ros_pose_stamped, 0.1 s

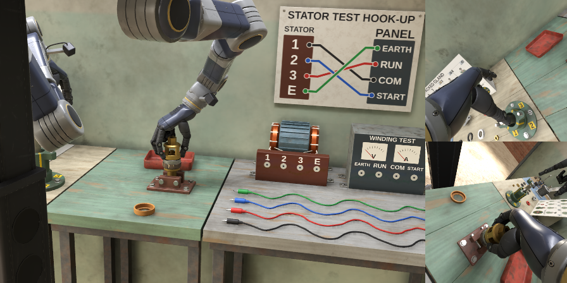R 494 -27 102, 0 0 -100, -63 78 0, 39, tips 16 20 124, 24 73 125, 6 74 125, -10 43 56, -22 41 51. L 397 283 220, 0 0 -100, -98 -22 0, 96, tips 15 12 123, 24 -105 124, 6 -106 125, -10 -40 66, -21 -39 59. Base. Camera -718 -680 548, 88 38 -28, 41 -91 3
right_pose: {position: {x: 0.4943, y: -0.0266, z: 0.1019}, orientation: {x: -0.335, y: 0.942, z: 0.000, w: 0.001}}
right_gripper: {position: 0.0386}
right_thumb: {thumb_x: 0.0162, thumb_y: 0.0196, thumb_z: 0.1242}
right_index: {index_x: 0.0243, index_y: 0.0728, index_z: 0.1252}
right_middle: {middle_x: 0.0060, middle_y: 0.0735, middle_z: 0.1251}
right_ring: {ring_x: -0.0099, ring_y: 0.0427, ring_z: 0.0562}
right_little: {little_x: -0.0217, little_y: 0.0415, little_z: 0.0508}
left_pose: {position: {x: 0.3966, y: 0.2829, z: 0.2204}, orientation: {x: -0.781, y: 0.624, z: 0.000, w: 0.001}}
left_gripper: {position: 0.0960}
left_thumb: {thumb_x: 0.0151, thumb_y: 0.0123, thumb_z: 0.1230}
left_index: {index_x: 0.0239, index_y: -0.1054, index_z: 0.1243}
left_middle: {middle_x: 0.0060, middle_y: -0.1062, middle_z: 0.1253}
left_ring: {ring_x: -0.0096, ring_y: -0.0403, ring_z: 0.0662}
left_little: {little_x: -0.0211, little_y: -0.0393, little_z: 0.0594}
base: {forward: 0.0000, left: 0.0000, turn_left: 0.000}

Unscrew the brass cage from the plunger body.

right_pose: {position: {x: 0.4952, y: -0.0261, z: 0.1005}, orientation: {x: -0.535, y: 0.845, z: 0.000, w: 0.000}}
right_gripper: {position: 0.0237}
right_thumb: {thumb_x: 0.0176, thumb_y: 0.0584, thumb_z: 0.1102}
right_index: {index_x: 0.0220, index_y: 0.0523, index_z: 0.1202}
right_middle: {middle_x: 0.0060, middle_y: 0.0540, middle_z: 0.1180}
right_ring: {ring_x: -0.0101, ring_y: 0.0425, ring_z: 0.0559}
right_little: {little_x: -0.0211, little_y: 0.0407, little_z: 0.0513}
left_pose: {position: {x: 0.3968, y: 0.2837, z: 0.2206}, orientation: {x: -0.781, y: 0.624, z: -0.001, w: 0.000}}
left_thumb: {thumb_x: 0.0151, thumb_y: 0.0120, thumb_z: 0.1231}
left_index: {index_x: 0.0231, index_y: -0.1057, index_z: 0.1242}
left_ring: {ring_x: -0.0097, ring_y: -0.0405, ring_z: 0.0661}
left_little: {little_x: -0.0209, little_y: -0.0394, little_z: 0.0594}
base: {forward: -0.0001, left: 0.0001, turn_left: 0.000}
